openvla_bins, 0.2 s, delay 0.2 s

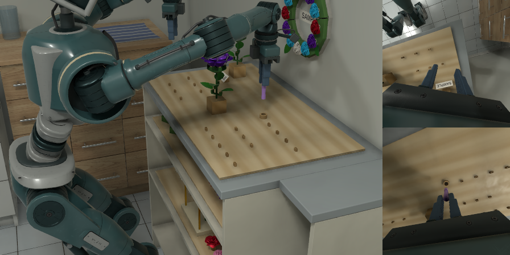R 223 -144 1559, 2 89 45, 24 44 -87, 14. L -66 -340 1861, 3 89 45, 19 -44 88, 41. Base. Camera 713, -2 -89 -45

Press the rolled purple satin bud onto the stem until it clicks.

118 101 119 125 55 90 24 128 128 128 128 128 128 95 128 128 128
